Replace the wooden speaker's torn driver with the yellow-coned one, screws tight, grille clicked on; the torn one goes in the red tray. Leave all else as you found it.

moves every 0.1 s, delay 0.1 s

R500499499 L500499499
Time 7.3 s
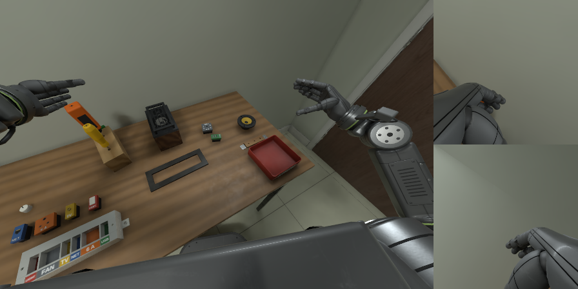C553 R554558333403515520515467593081t513490603i518589604m503590605r489590602l476588586e611594238 L410545327541527587589468467081t513510603i518411604m503411605r489410602l476412586e369530222

B499499503
B498497512
B496494524
R501500498 B495490535
L501499498 B493487546
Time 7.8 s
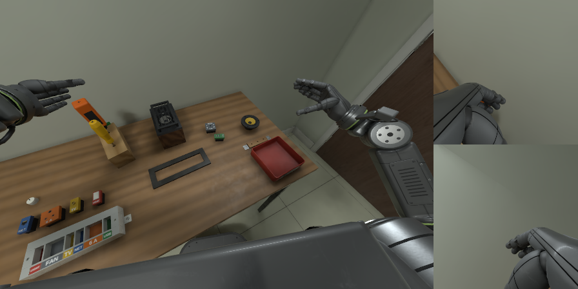C553 R554558333403515520515467593081t513490603i518589604m503590605r489590602l476588586e611593238 L410545327541527587589468468081t513510603i518411604m503411605r489410602l476412586e370530222

B491485556
B490483564
B490481570
B489479575
B488478578
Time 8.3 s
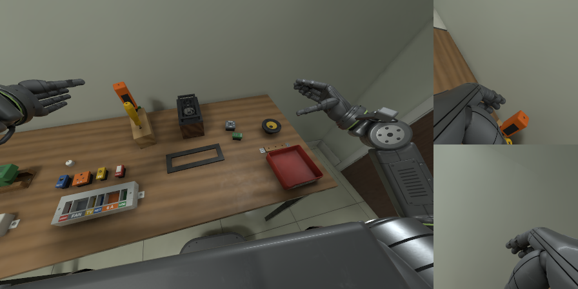C553 R554558333403515520515467593081t513490603i518589604m503590605r489590602l476588586e611594238 L410546327541527587589468467081t513510603i518411604m503411605r489410602l476412586e369530222

B488478580
B489479579
B489479576
B489480571
B490482566
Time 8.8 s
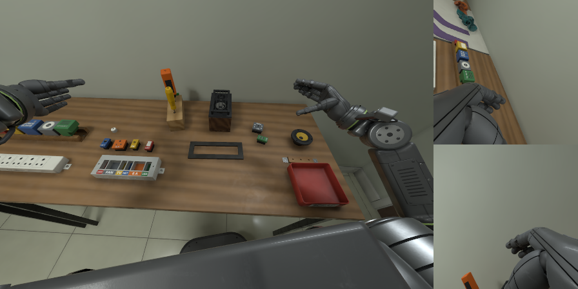C553 R554558333403515520515467593081t513490603i518589604m503590605r489590602l476588586e611594238 L410545327541527587589468467081t513510603i518411604m503411605r489410602l476412586e369530222

B491484558
B493487549
B494490538
B496493527
B497496515
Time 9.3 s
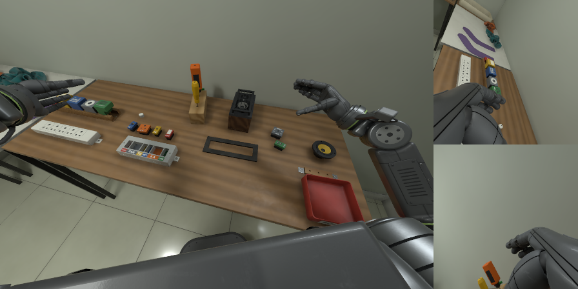C553 R554558333403515520515467593081t513490603i518589604m503590605r489590602l476588586e610594238 L410545327541527587589468468081t513510603i518411604m503411605r489410602l476412586e369530222

hold
hold
hold
hold
hold
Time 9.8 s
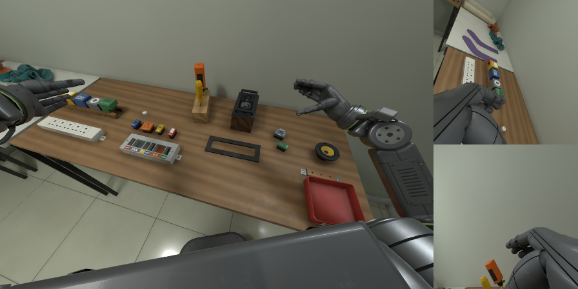C553 R554558333403515520515467593081t513490603i518589604m503590605r489590602l476588586e611594238 L410545327541527587589468468081t513510603i518411604m503411605r489410602l476412586e369530222

hold
Lt512493502i500495498m500498500
Lt538470498i502485492m500488498r500495498l499499499
Lt550444484i503478487m500474491r498486494l497497498
Lt536426467i504475481m500468485r497474485l494491493
Lt503429460i503482485m500474484r497479487l492486488
Lt484452471m500487490r497483487l493487487
